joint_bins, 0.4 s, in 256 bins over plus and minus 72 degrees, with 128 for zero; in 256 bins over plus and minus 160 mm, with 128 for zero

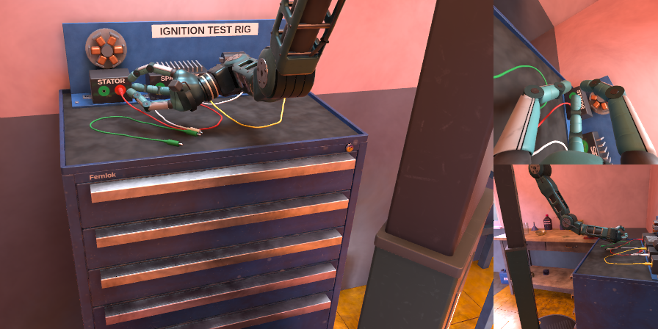R joints 37 21 60 68 -93 -39, 590 -96 1052, 90 43 0, 35 -74 57, 18, tips 0 -17 152, 15 9 153, -15 9 152. Torso joints 839. Base. Camera -199 643 1418, 48 -74 -47, -83 -56 5

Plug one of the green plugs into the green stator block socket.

128 145 118 89 108 85 31 128 128 128 128 128 128 128 128 128 128 128 128 128
